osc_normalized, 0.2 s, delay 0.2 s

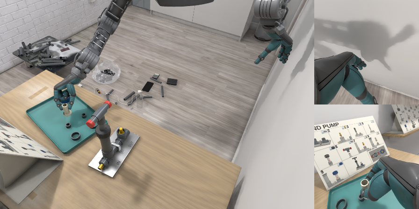R 369 -652 95, 67 -12 -73, -17 -99 2, 8, tips 15 31 124, 16 62 125, 7 45 63, -10 42 56. L 557 129 317, -3 -6 -100, -8 -100 6, 96, tips 15 12 123, 21 -106 124, 4 -106 125, -13 -107 122. Base. Camera 1078 -514 766, -66 25 -71, 31 95 5

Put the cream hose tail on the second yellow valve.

[0.172, 0.202, 0.077, 0.006, 0.002, 0.127, 1.00, 0.000, 0.000, 0.000, 0.000, 0.000, 0.000, 0.000, 0.000, 0.000, 0.000, 0.000, 0.000, 0.000, 0.000, 0.000, 0.000, 0.000, 0.000, -1.00, 0.000, 0.000, 0.000, 0.000, 0.000, 0.000, 0.000, 0.000, 0.000, 0.000, 0.000, 0.000, 0.000, 0.000, 0.000]
